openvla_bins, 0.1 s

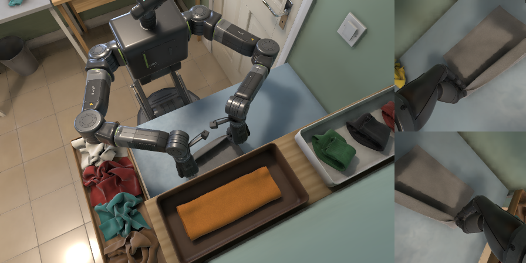R -38 130 1005, -18 2 98, 46 89 6, 0, tips 14 43 123, 21 49 125, 3 52 126, -12 47 122, -28 49 109. L 143 19 1062, -17 3 98, -45 -89 -5, 1, tips 16 -35 125, 22 -52 126, 3 -50 126, -12 -47 122, -28 -49 110. Base. Camera 1043, -3 -40 -92

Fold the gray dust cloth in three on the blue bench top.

130 132 129 132 125 129 0 128 128 128 128 128 128 128 128 128 128 128 128 128 128 128 129 131 129 132 125 129 0 128 128 128 128 128 128 128 128 128 128 128 128 128 128 128 128 128 128
